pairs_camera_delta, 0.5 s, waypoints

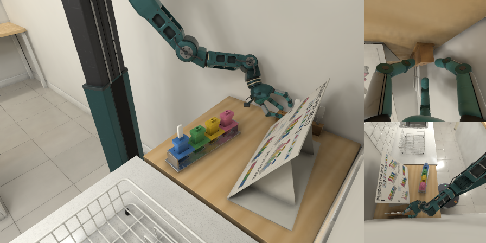R 427 -52 1031, 81 58 12, 54 -81 25, 50, tips 0 -33 153, 28 16 153, -29 17 153. Base. Camera 1549, -5 -81 -59

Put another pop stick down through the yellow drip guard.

position x=+5 y=+13 z=+8 rotation rx=-0.2 ry=-0.3 rz=+0.4 grip=-1 thumb thumb_x=+0 thumb_y=+0 thumb_z=+0 index index_x=+0 index_y=+0 index_z=-1 middle middle_x=+0 middle_y=+0 middle_z=+0 | base forward=+0 left=+0 turn_left=+0.0
